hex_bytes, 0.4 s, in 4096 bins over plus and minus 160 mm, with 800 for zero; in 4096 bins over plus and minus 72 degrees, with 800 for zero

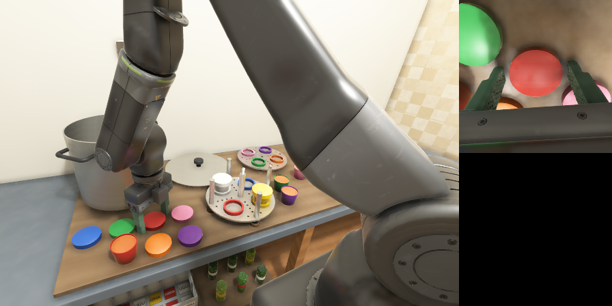R -172 426 434, 0 100 0, 47 0 88, 72. Base. Camera 451, 3 45 89, 100 -7 0

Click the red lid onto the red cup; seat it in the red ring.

7FC80980D80080080096D800800800
